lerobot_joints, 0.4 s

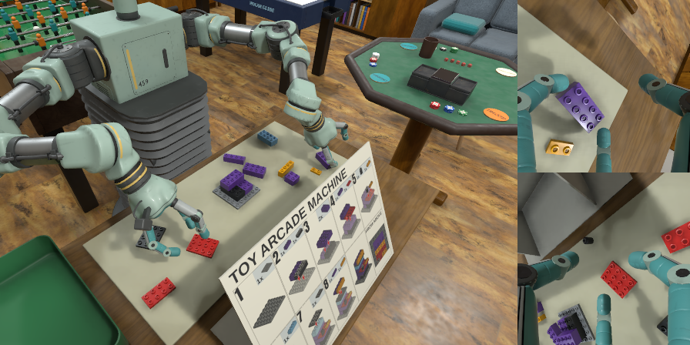R joints 95 57 -86 96 -118 76 -4, 624 -298 115, 53 24 -82, -75 -33 -58, 63, tips 0 -39 147, 34 20 147, -34 20 147. L joints 100 13 -111 64 -145 117 79, 660 224 57, 21 56 -80, 29 74 60, 86, tips 0 51 147, 44 -26 147, -44 -25 147. Torso joints 244. Base. Camera 957 -500 656, -45 56 -69, 75 66 5
{"right_j1.pos": 94.8, "right_j2.pos": 56.8, "right_j3.pos": -85.5, "right_j4.pos": 96.4, "right_j5.pos": -118.0, "right_j6.pos": 75.6, "right_j7.pos": -3.7, "right_grip.pos": 44, "right_thumb_x.pos": 0.0, "right_thumb_y.pos": -39.5, "right_thumb_z.pos": 146.9, "right_index_x.pos": 34.1, "right_index_y.pos": 19.7, "right_index_z.pos": 146.8, "right_middle_x.pos": -33.8, "right_middle_y.pos": 19.9, "right_middle_z.pos": 146.9, "left_j1.pos": 99.8, "left_j2.pos": 13.3, "left_j3.pos": -111.1, "left_j4.pos": 64.3, "left_j5.pos": -145.0, "left_j6.pos": 117.1, "left_j7.pos": 79.3, "left_grip.pos": 61, "left_thumb_x.pos": 0.0, "left_thumb_y.pos": 51.4, "left_thumb_z.pos": 146.9, "left_index_x.pos": 44.2, "left_index_y.pos": -25.8, "left_index_z.pos": 146.7, "left_middle_x.pos": -43.8, "left_middle_y.pos": -25.4, "left_middle_z.pos": 146.6, "t1.pos": 244.1, "forward.pos": 0.0, "left.pos": 0.0, "turn_left.pos": 0.0}

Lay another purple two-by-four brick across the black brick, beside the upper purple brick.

{"right_j1.pos": 94.8, "right_j2.pos": 56.8, "right_j3.pos": -85.5, "right_j4.pos": 96.5, "right_j5.pos": -118.0, "right_j6.pos": 75.6, "right_j7.pos": -3.7, "right_grip.pos": 45, "right_thumb_x.pos": 0.0, "right_thumb_y.pos": -39.8, "right_thumb_z.pos": 147.0, "right_index_x.pos": 34.5, "right_index_y.pos": 19.8, "right_index_z.pos": 146.8, "right_middle_x.pos": -34.0, "right_middle_y.pos": 20.1, "right_middle_z.pos": 146.9, "left_j1.pos": 97.7, "left_j2.pos": 13.2, "left_j3.pos": -110.8, "left_j4.pos": 64.2, "left_j5.pos": -145.9, "left_j6.pos": 115.5, "left_j7.pos": 81.3, "left_grip.pos": 52, "left_thumb_x.pos": 0.0, "left_thumb_y.pos": 45.7, "left_thumb_z.pos": 146.9, "left_index_x.pos": 39.4, "left_index_y.pos": -22.8, "left_index_z.pos": 146.7, "left_middle_x.pos": -38.0, "left_middle_y.pos": -22.4, "left_middle_z.pos": 146.7, "t1.pos": 244.1, "forward.pos": 0.2, "left.pos": -0.1, "turn_left.pos": 0.0}
